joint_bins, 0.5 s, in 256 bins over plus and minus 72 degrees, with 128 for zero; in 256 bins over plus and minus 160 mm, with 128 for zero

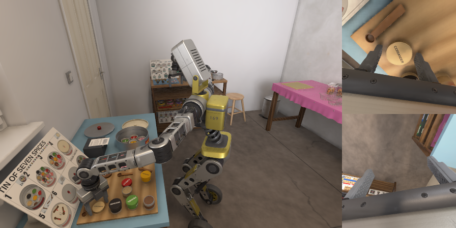R joints 141 72 -108 111 -64 114 -107, 330 -340 1077, 0 0 -100, 53 85 0, 110. L joints 81 91 -91 64 -85 81 -43, 310 669 825, 0 0 -100, -28 -96 0, 66. Torso joints 328. Base. Camera -204 1027 1508, 36 -83 -43, -92 -38 -4

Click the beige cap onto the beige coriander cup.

128 128 128 128 128 128 128 255 128 128 128 128 128 128 128 79 128 128 128 128
